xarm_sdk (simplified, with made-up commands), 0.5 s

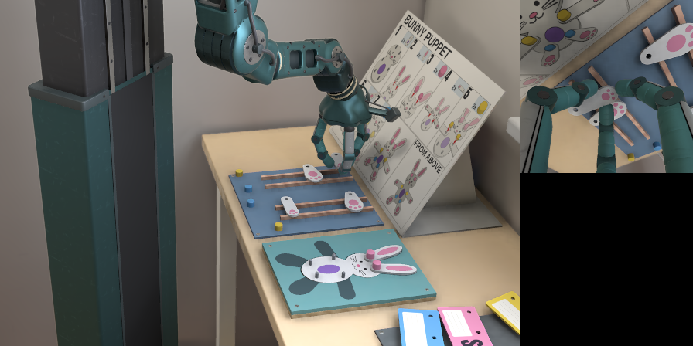R 151 358 46, 0 0 -100, -39 -92 0, 24, tips 0 -20 152, 17 10 152, -18 10 153. Base. Camera 722 -1007 831, -42 77 -48, 87 49 3
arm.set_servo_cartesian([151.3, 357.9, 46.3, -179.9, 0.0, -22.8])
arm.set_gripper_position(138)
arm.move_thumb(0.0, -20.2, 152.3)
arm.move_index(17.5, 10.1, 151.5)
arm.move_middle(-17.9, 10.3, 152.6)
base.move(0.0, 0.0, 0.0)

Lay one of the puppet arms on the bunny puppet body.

arm.set_servo_cartesian([168.2, 306.5, 51.9, -180.0, 0.1, -60.3])
arm.set_gripper_position(54)
arm.move_thumb(0.0, -17.1, 151.4)
arm.move_index(16.0, 9.2, 150.9)
arm.move_middle(-14.0, 7.4, 151.0)
base.move(-0.1, 0.0, 0.0)
